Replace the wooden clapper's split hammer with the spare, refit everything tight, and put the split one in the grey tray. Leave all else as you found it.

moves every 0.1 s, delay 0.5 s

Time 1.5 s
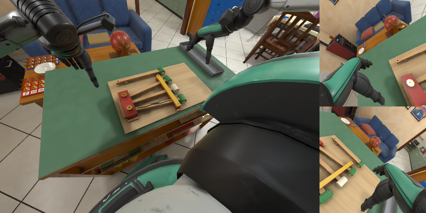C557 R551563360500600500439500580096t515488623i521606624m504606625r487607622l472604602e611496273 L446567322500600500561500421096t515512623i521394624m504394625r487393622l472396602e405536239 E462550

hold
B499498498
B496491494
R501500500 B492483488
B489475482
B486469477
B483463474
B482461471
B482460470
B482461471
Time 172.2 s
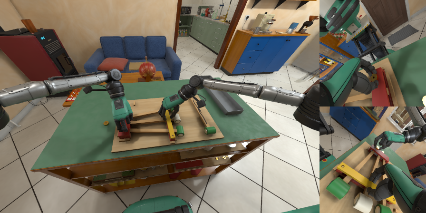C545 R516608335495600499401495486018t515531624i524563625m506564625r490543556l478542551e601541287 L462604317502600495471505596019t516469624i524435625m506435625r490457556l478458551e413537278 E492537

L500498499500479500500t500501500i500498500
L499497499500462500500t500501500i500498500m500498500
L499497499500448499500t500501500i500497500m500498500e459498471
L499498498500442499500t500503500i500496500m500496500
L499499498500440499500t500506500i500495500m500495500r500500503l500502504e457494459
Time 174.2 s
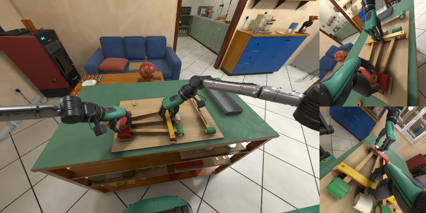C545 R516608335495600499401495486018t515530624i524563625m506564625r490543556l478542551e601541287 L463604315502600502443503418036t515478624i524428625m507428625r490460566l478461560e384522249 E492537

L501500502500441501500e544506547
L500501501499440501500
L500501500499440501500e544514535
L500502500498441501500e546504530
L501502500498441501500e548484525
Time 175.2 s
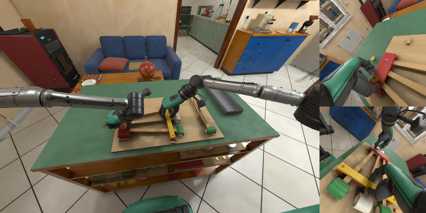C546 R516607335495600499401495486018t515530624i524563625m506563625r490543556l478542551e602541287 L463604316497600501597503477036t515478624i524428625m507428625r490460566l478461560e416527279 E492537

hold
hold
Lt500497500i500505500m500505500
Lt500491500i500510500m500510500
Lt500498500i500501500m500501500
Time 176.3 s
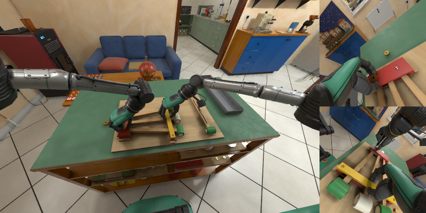C546 R516607335495600499401495486018t515530624i524563625m506564625r490543556l478542551e602540287 L463604316496600498598505521023t515472624i523434625m507434625r490460565l479461559e425523282 E492537

L501499499500551500500t501484495i499507498m500507497e480480487
L500499499500556500500r500500497l501500497
L500499499500557499500i499508498m500507498r500500497e467479476
L501499498500557499500t500487496l501499498e455498471
L501499498500557499500r500500497l500499498e441521461
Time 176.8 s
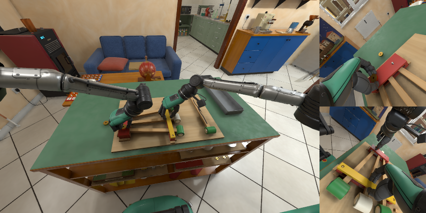C546 R516607335495600499401495486018t515530624i524563625m506564625r490543556l478542551e601541287 L463605316496600500598504480020t516470624i523435625m506435625r490460565l479461558e421519280 E492537

L500499499500557499500l500500498e440532454
L499500499501557499500i499507498r500499497l500500498
L499499499501553499500
L500500499500549499500
L500500500500541499500r500499498l500499499
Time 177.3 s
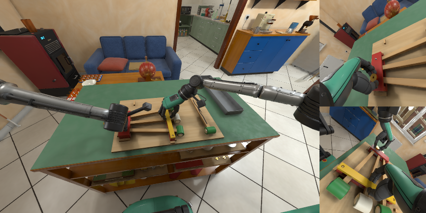C546 R516607335495600499401495486018t515530624i524563625m506563625r490543556l478542551e601541287 L463605316498600502533502406019t516469624i524436625m506435625r490460561l479460555e401516267 E492537

L500499500501530498500e505479498
L501499500501523499500e509479504
L501499501500520500500t501489497i499505498r499499499l500499499e507488505
L500499502500520500500t501491498i499504499m500506498e498508501
L500500501500521500500t501488497i499505499r500499499
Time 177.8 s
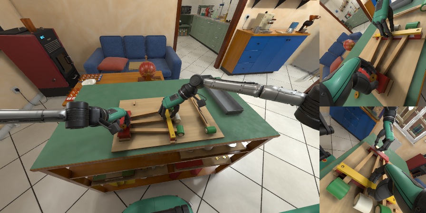C546 R516607334495600499401495486018t515530624i524563625m506563625r490543556l478542551e602540287 L463605315501600502446502416018t515469624i524437625m506435625r490459557l479460552e387517250 E492537

L500500501500526500500t499490497i499503499m501504498e488540496
L499500500500532500500e491546499
L499500500500536500500t499488497i499504499e498541505
L499500501500542500500t499487496i499506498m500506498
L499500501500551500500t499486496i499507498
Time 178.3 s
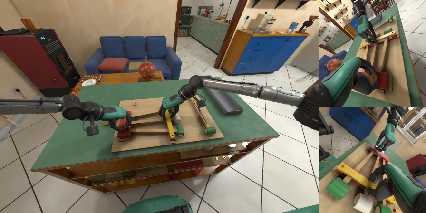C545 R516608335495600499401495486018t515530624i524563625m506563625r490543556l478542551e601541287 L463605316503600501415503447019t516470624i523437625m505436625r490457556l478458551e387517251 E492537

L500500501500556500500
L500500502500558500500m500507497e537508540
L500500501500558500500t500487496
L501500501500558501500e546500537
L501500501500549502500e541494530
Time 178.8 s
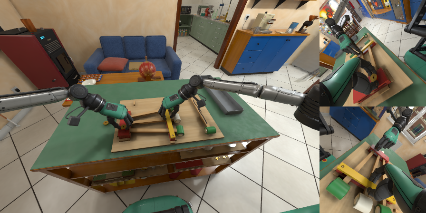C546 R516607335495600499401495486018t515530624i524563625m506563625r490543556l478542551e602541287 L462605315504600499401504511019t516469624i524436625m506435625r490457556l478458551e389535258 E492537

L500499501500537502500
L500499501500523502500
hold
hold
Lt498490498i499505499m500505499
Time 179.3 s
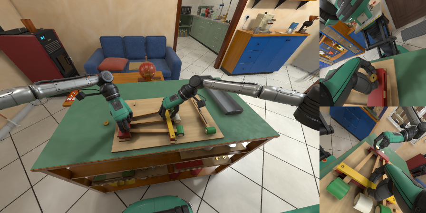C546 R516607335495600499401495486018t515530624i524563625m506563625r490543556l478542551e601541287 L462605316503600496455505589019t517469624i524436625m506436625r490457556l478458551e409537276 E492537

Lt498493498i499504499m500504499
Lt499497499i500502499m500502499
L500499499500500501500t501500500i500500499m500500499
L500498499500493501500t501501500i500499500m500499500
L499497500500483500500t500501500i500498500m500498500e489496494
